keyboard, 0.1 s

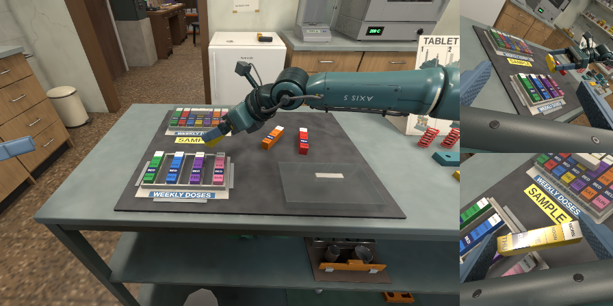R -25 283 461, -66 64 40, 52 0 85, 104. L -359 218 296, 70 7 71, 67 -39 -63, 110. Base. Camera 1185, 0 63 78, 100 0 0

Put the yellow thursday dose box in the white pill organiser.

R> a11 s10 q4 x6
